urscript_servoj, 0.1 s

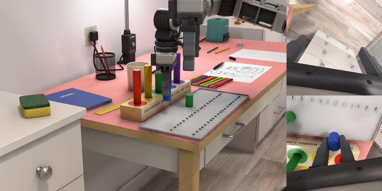R joints 107 19 -105 84 -73 83 -119, 479 -59 835, 0 0 -100, -1 100 0, 23. L joints -15 130 35 98 131 -97 28, 376 322 1022, 0 0 -100, 0 100 0, 110. Torso joints 240. Base. Camera 306 1179 1212, 18 -94 -30, -98 -19 -1
servoj([1.8686, 0.3392, -1.8303, 1.4718, -1.2746, 1.4441, -2.0735]) # right
rq_move(202) # right
servoj([-0.2616, 2.2732, 0.6023, 1.7079, 2.2796, -1.6880, 0.4908]) # left
rq_move(0) # left
set_torso([0.240])
set_base([0.000, 0.000, 0.0000])

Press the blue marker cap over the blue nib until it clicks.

servoj([1.9273, 0.4576, -1.8393, 1.5071, -1.2448, 1.4925, -2.1583]) # right
rq_move(228) # right
servoj([-0.2620, 2.2712, 0.6008, 1.7131, 2.2771, -1.6841, 0.4929]) # left
set_torso([0.242])
set_base([0.000, 0.000, 0.0002])
